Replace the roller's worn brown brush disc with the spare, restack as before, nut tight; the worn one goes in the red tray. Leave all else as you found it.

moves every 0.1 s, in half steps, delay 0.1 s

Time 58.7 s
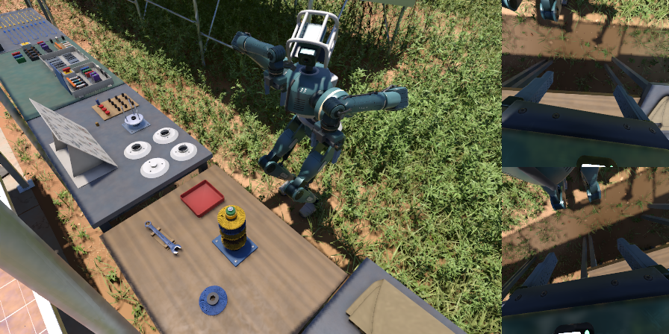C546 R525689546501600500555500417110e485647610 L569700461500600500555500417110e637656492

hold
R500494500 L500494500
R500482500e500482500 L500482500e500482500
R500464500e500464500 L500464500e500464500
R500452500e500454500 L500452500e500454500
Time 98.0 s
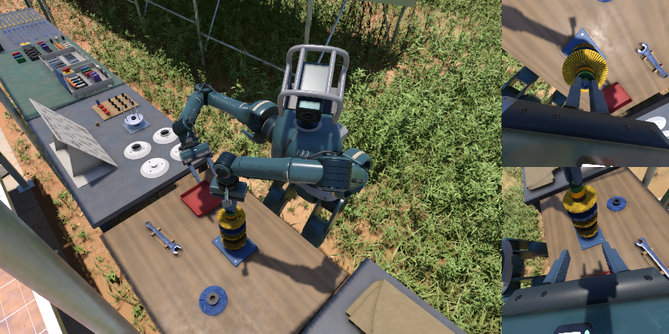C546 R454704434542564436416500445059e441678544 L478702396499600500401499514016e548631371

L501502498502390497500
L501502498501390498500e502470545
L501502498501390498500
L501502498501392498500
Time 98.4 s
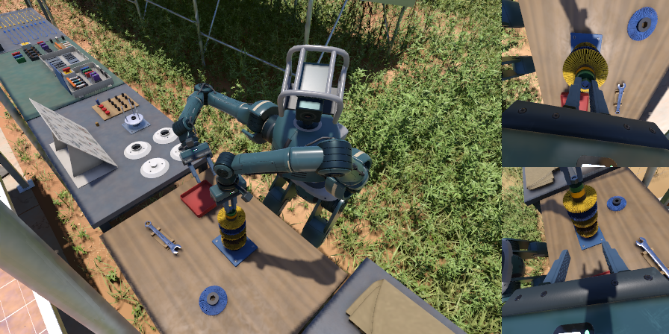C546 R454704434542564436416500445059e441678544 L478702396499600501428500430016e549623382

L501502498501400498510
L501502498501436498508
L500500500501476498500
hold
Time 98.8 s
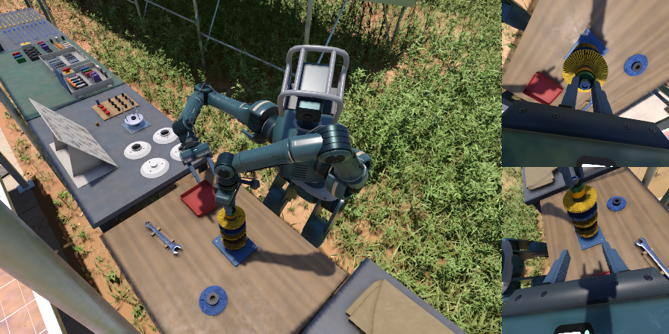C546 R454704434542564436416500445059e441678544 L478703396500600501470500405024e548620388

L499500502500508500500
L500500500500546500500
L500500500499586502500
L500500500499606502500
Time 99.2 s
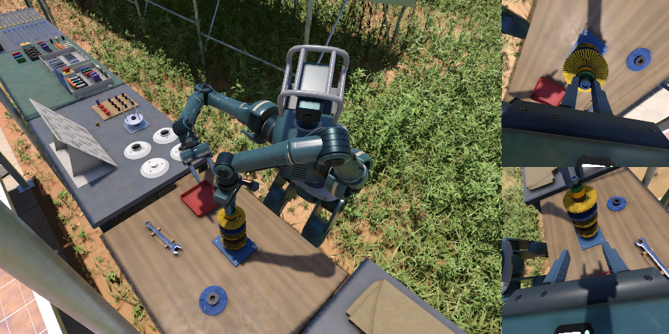C546 R454704434542564436416500445059e441678544 L478702396500600501449501414024e548621386

L502500501497610501500
L500500500497610501500
L500500500499608502500
L500500500499608502500
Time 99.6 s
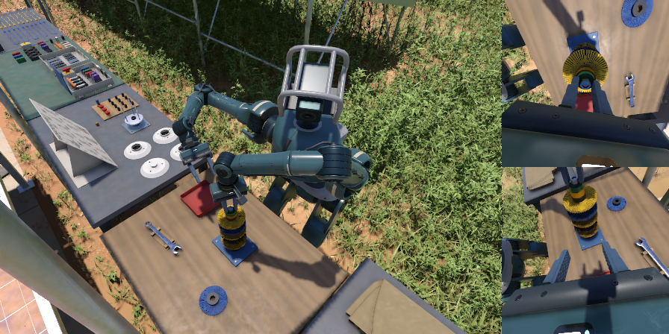C546 R454704434542564436416500445059e441678544 L478702396500600500401500487024e548628374

L501500498499608502500e496526470
L500500500499608502500
L500500500499608502500
L500502500500610500500
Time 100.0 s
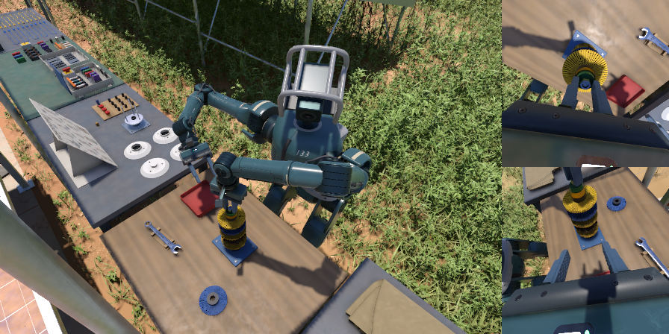C546 R454704434542564436416500445059e441678544 L478702396499600500422499562024e547635368

L500502500499610502500
L500500500499608502500e494524483
L500500500499608502500
L500500500499610502500
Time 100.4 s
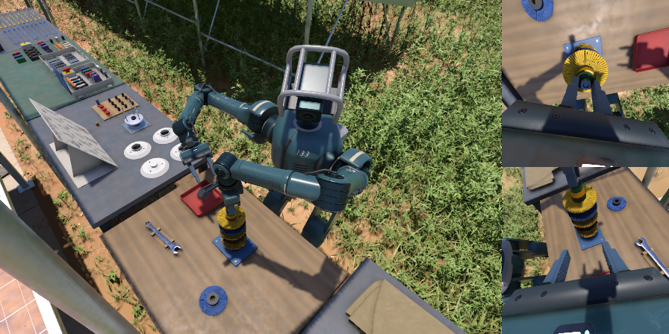C546 R454704434542564436416500445059e441678544 L478702396500600501481499598024e546639364

L500500500499608502500
L500500500499608502500e493524487
L500500500499610502500
L500500500499610502500
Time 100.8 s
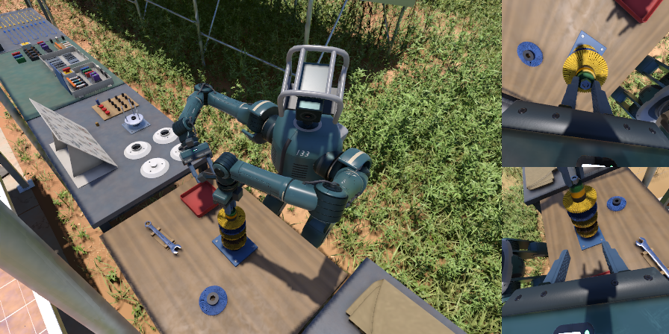C546 R454704434542564436416500445059e441678544 L478702396500600501566500575024e544647360

L500500500499608502500
L500500500497608501500e495520493
L500500500497608501500
L500500500499608502500
